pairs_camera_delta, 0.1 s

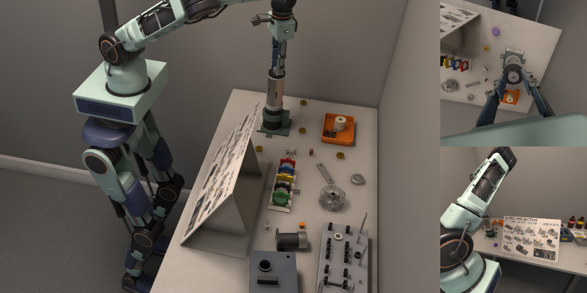R 196 -278 1580, 1 74 67, -25 -65 72, 41. Base. Camera 1109, 0 -75 -66

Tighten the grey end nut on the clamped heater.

position x=+0 y=+0 z=+0 grip=-40 | base forward=+0 left=+0 turn_left=+0.0
